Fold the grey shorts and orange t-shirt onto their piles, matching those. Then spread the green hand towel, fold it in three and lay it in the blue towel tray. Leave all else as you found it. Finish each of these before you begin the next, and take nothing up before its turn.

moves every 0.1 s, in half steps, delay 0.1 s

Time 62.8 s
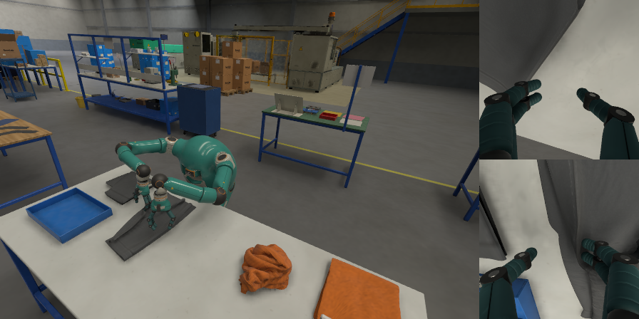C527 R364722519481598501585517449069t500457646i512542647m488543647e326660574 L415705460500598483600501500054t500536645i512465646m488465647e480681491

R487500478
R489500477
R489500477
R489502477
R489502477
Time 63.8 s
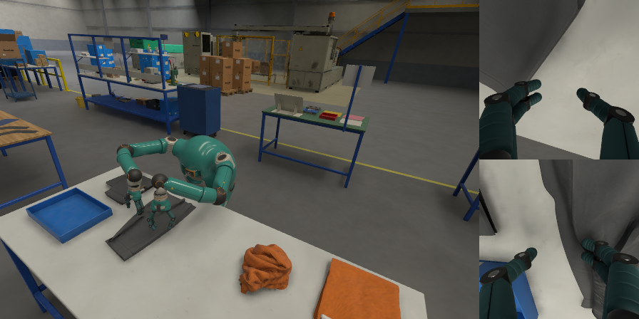C527 R358723506481598501585517449069t500457646i512542647m488543647e331662570 L415705460500598483600501500054t500536645i512465646m488465647e480681491

R490500476e515494486
R492500475
R492500475
R493500476
R495502480
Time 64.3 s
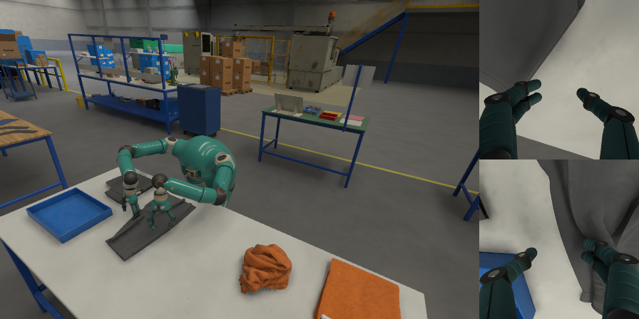C527 R356723500481598501585517449069t500457646i512542647m488543647e335662566 L415705460500598483600501500054t500536645i512465646m488465647e480681491

R495500484
R496500489
hold
R499500498
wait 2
R498494501498500501500
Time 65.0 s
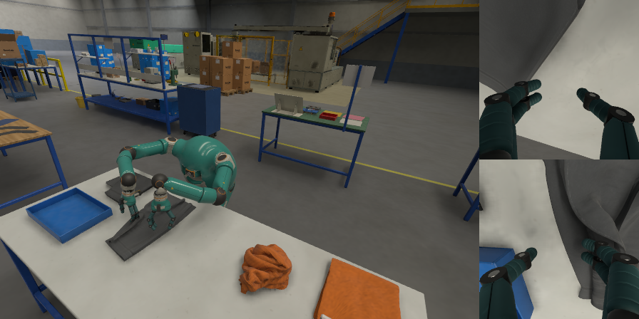C527 R355723497481598501585517449069t500457646i512542647m488543647e336663565 L415705460500598483600501500054t500536645i512465646m488465647e480681491

R498484501497500502500
R497474502495500503500
R497470502495500503500
R497470499493500504500
R497472495493500504500
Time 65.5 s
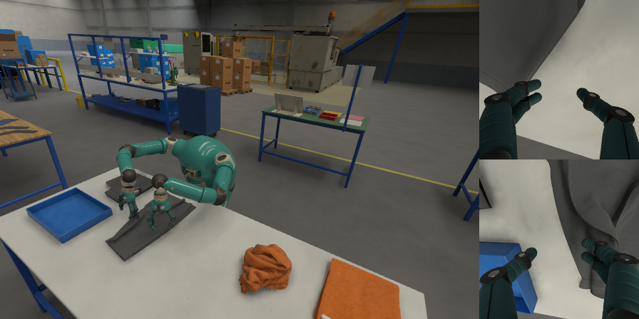C527 R354716497478597496584517449069t500457646i512542647m488543647e335659567 L415705460500598483600501500054t500536645i512465646m488465647e480681491

R499480494496500505500
R501490490
R506494483
R512494477
R518494471
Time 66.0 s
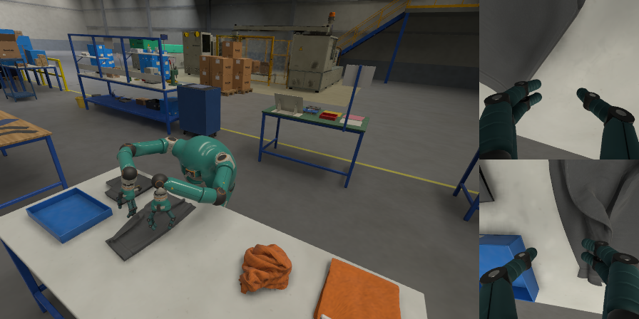C527 R355713493476597495584518448069t500457646i512542647m488543647e338658564 L415705460500598483600500500054t500536645i512465646m488465647e480681491

R520496467
R522498466
R521498465
R521498465
R518500467
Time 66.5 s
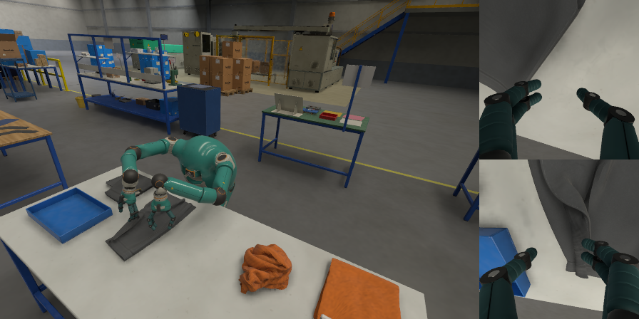C527 R361712484476597495584518448069t500457646i512542647m488543647e350659557 L415705460500598483600500500054t500536645i512465646m488465647e480681491

R514502469
R514506469
R512512470
R510518469
R507522473
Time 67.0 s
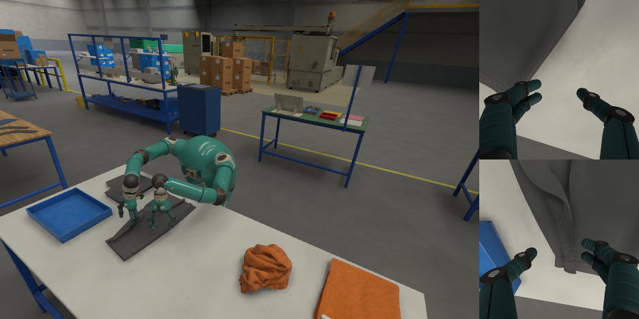C527 R364715476476597495584518448069t500457646i512542647m488543647e364663552 L415705460500598483600500500054t500536645i512465646m488465647e480681491

R503524477
R496528486
R493532492
R487528498
R483520503
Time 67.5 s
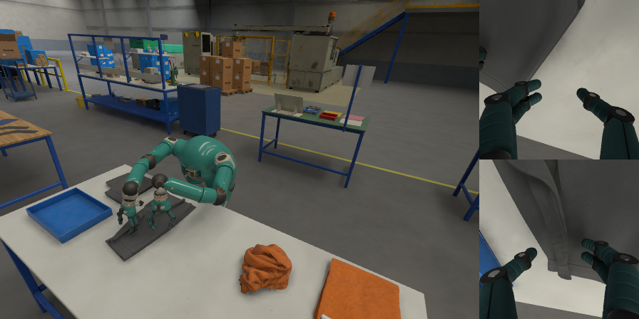C527 R363722473476597495584518448069t500457646i512542647m488543647e371668550 L415705460500598483600501500054t500536645i512465646m488465647e480681491

R476508507
R471502510
R468498512
R468498512e451488515
R468492512e457486514 Le501498502
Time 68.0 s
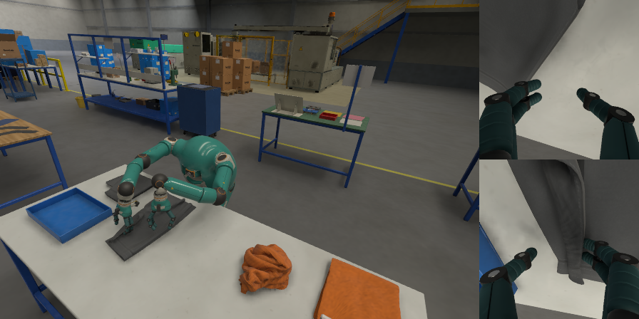C527 R356723475476597494584518448069t500457646i512542647m488543647e360667552 L415705460499598483600501500054t500536645i512465646m488465647e479682490

R468488512500500500500e469490511
R470484508
R470502513
R468494509
R468496512
